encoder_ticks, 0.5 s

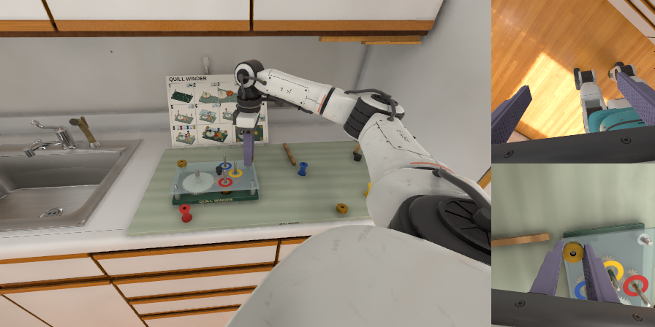R joints 89 72 -78 81 -92 101 161, 459 -504 81, 0 0 -100, -47 88 0, 29. L joints 142 48 -105 117 131 -97 67, 319 192 244, 0 0 -100, 0 -100 0, 128. Torso joints 383. Base. Head -51 35. Camera 125 -69 445, 51 -64 -57, -78 -62 0
3056,2865,1165,2969,999,3197,3878,29,3667,2596,849,3384,3542,948,2810,128,383,0,0,2048,1463,2445

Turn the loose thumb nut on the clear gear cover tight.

3055,2865,1166,2970,998,3197,3804,42,3667,2596,849,3384,3542,948,2810,128,383,0,0,2048,1464,2445
